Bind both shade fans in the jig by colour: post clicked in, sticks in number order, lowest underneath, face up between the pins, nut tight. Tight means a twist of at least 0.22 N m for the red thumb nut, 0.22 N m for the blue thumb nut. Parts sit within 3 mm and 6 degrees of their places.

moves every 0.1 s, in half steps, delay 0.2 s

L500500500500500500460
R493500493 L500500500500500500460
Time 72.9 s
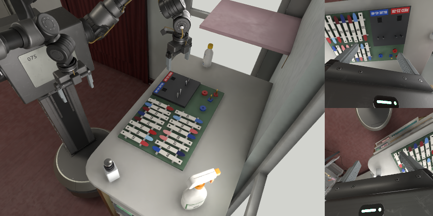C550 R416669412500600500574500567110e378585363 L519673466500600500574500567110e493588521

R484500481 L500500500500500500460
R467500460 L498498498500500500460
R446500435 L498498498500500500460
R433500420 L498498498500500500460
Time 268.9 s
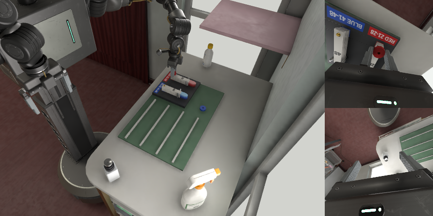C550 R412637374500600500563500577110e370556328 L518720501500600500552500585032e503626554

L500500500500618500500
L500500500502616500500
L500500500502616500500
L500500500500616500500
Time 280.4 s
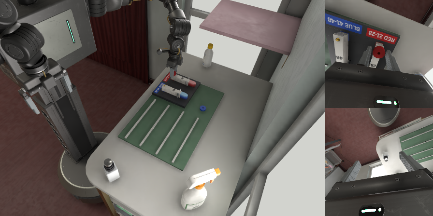C550 R412637374500600500563500577110e370556328 L518720501500600500528499596040e505623552

L500498500498476500500e500494500
L500498500500478500500
L500500500500478500500
L500500500500476500500
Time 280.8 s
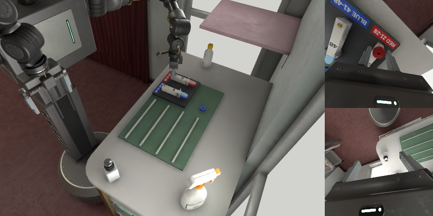C550 R412637374500600500563500577110e370555328 L518720501500600500506500600040e505623552

L500500500500476500500
L500500498500478500500
L500500500500482500500e494518504
L500500502500488500500
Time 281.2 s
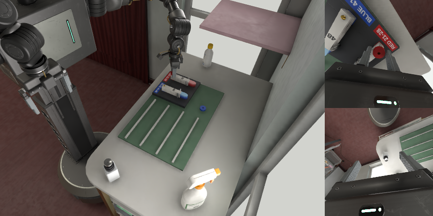C550 R412637374500600500563500577110e370556328 L518720500500600500489500599040e505623552

Le494512506
hold
hold
L498498498500500500460
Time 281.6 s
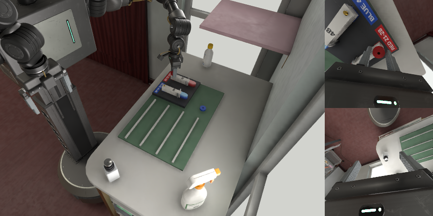C550 R412637374500600500563500577110e370556328 L518721501500600500483500599040e504626553

hold
L500500500
hold
L500500500500502500500
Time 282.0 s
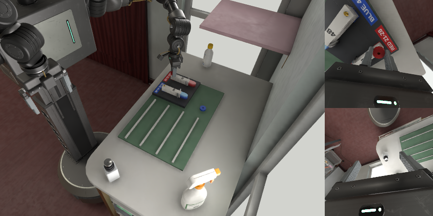C550 R412637374500600500563500577110e370556328 L518720501500600500483500599031e504626553

L500500500500534500500
L500500500500582500500
L500500500500610500500
L500500500500616500500
L500500500500618500500
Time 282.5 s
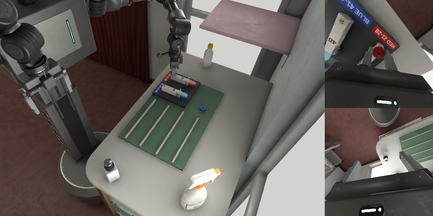C550 R412637374500600500563500577110e370556328 L518720501500600500522500598031e503626553

L500500500502618500500
L500500500502618500500
L500500500500616500500
L500500500500584500500
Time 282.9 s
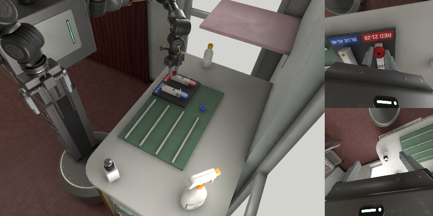C550 R412637374500600500563500577110e370556328 L518720501500600500589500546031e503626553

L500500500500538498500
hold
hold
L500500500500544498500
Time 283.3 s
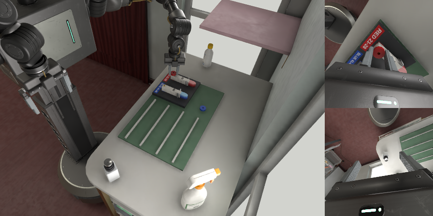C550 R412637374500600500563500577110e370556328 L518720501500600500600500500031e503626553

L500500500500588498500e502494498
L500500498500606498500
L500502498500606498500
L500502500500608498500
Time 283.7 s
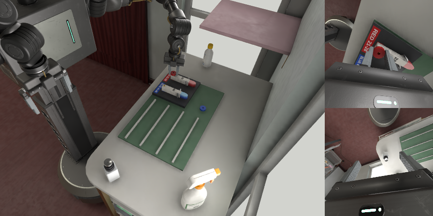C550 R412637374500600500563500577110e370556328 L518720501499600500592500461031e504625553

L500502500500610498500
L500502500500610498500
L498502500500610498500
L498502500500610500500
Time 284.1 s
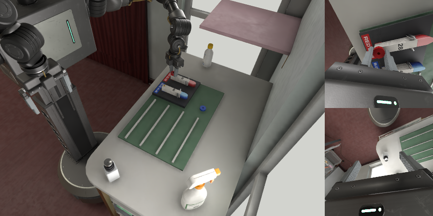C550 R412637374500600500563500577110e370556328 L518720501500600500538500407031e504626553

L498502500500610500500e502496498
L498502500500610500500
L498502500500604500500
L498502500500568500500
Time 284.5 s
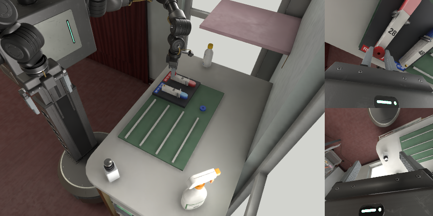C550 R412637374500600500563500577110e370556328 L518720501500600500463500407031e504625553

L498502500500530500500
hold
hold
L498502500500506500510
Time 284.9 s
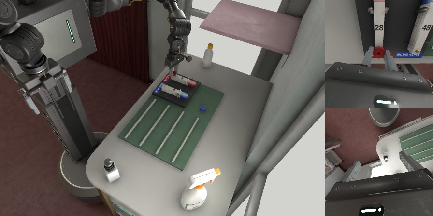C550 R412637374500600500563500577110e370556328 L518720501500600500431500427031e504625553

L498502500500506500509
hold
hold
hold
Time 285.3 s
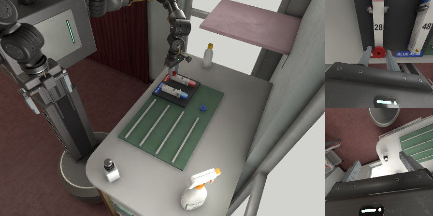C550 R412637374500600500563500577110e370556328 L518721501500600500430500429040e504625553

hold
L500488500
L502478500
L508474492500490500500
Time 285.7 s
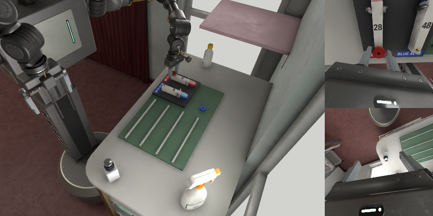C550 R412637374500600500563500577110e370556328 L518721501500600500429500429040e504625553

L513476479500474500500
L528486457500452500500
L543496436500434500500e537506440
L556500417500424500500
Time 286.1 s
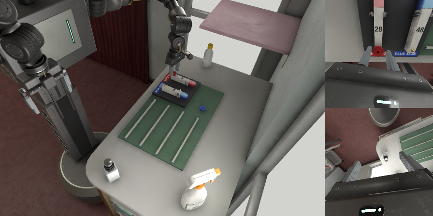C550 R412637375500600500563500577110e370556328 L520715498500600500439500421040e506625550

L563500403500420500500e547504402
L567500397500418500500e547488390
L569500396500420500500e540486384
L569498398500420500500e532492380
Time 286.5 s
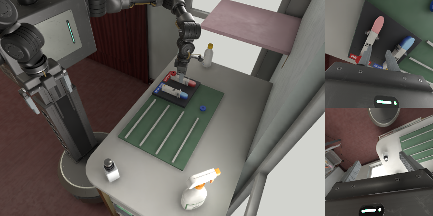C550 R412637374500600500563500577110e370555328 L532715479499600500492500400040e516625529

L569500396500418500500e522504377
L563508405500420498500e512508383
L554520419500424498500e506510388
L543536438500434498500
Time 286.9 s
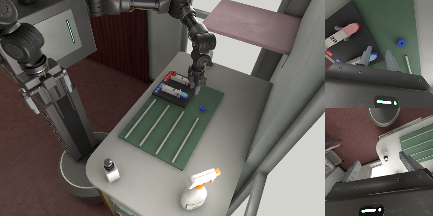C550 R412637374500600500563500577110e370555328 L547715457499600500549500413040e521625503

L528548459500450500500
L513546481500472500500
L504532494500490498500
L502516500500498498500
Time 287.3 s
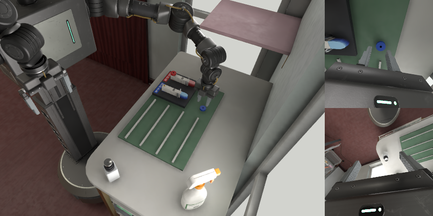C550 R412637374500600500563500577110e370556328 L556723445499600500582501442040e520631487

L498506502
hold
hold
L500510502
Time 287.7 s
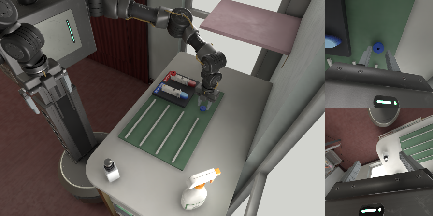C550 R412637374500600500563500577110e370556328 L556727445500600500583500444040e519632486

L502522504
L500526504500498500500
L500522502
L500512500500500500500
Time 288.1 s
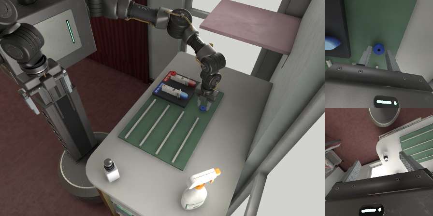C550 R412637374500600500563500577110e370556328 L556730445500600500583500444040e519634485

hold
hold
hold
L500500500500500500460
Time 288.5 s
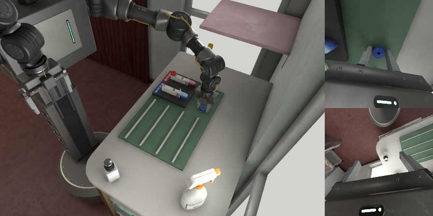C550 R412637374500600500563500577110e370556328 L556732445500600500583500444040e518635485

hold
hold
hold
L498498500
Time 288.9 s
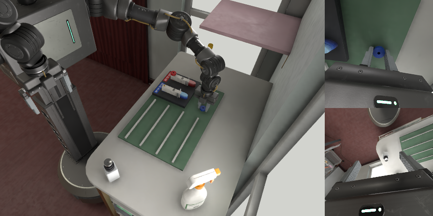C550 R412637374500600500563500577110e370556328 L556732445500600500583500444031e518635484

L498488500500498500500
L496476502500494500500
L483454511500476500500
L465438524500454500500
L444438539500430500500e508470590
